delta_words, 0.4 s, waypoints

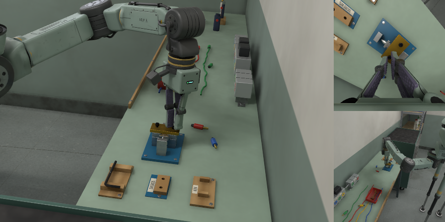R 51 469 902, -1 100 0, -50 0 87, 8. Base. Camera 543, 3 44 90, 100 -6 0

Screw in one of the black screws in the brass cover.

R right 1 near 6 cw 52 close 1
